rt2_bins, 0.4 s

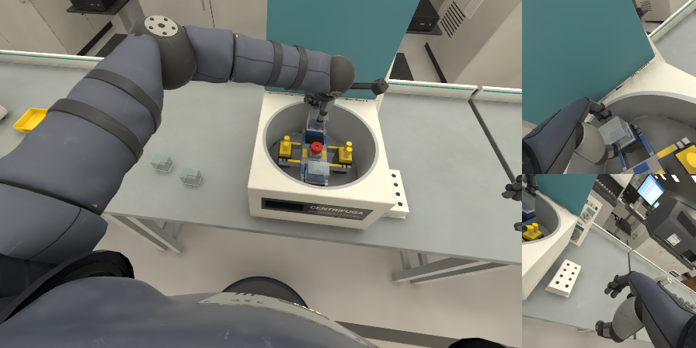R 376 -422 279, 0 0 -100, 99 -15 0, 50, tips 15 14 124, 24 78 125, 6 80 125, -10 41 66, -22 39 59. L 636 -50 198, -1 1 -100, -100 -9 1, 35, tips 14 -22 124, 24 -71 126, 7 -71 125, -10 -43 56, -22 -42 51. Base. Camera 117 14 665, 51 11 -85, 21 -98 0

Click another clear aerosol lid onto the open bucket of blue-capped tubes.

0 128 128 128 128 128 128 122 128 128 128 128 128 128 128 128 128 128 128 128 128 128 128 128 128 120 128 128 128 203 128 128 128 128 128 128 128 128 128 128 128 128 128 128 128 128 128 128
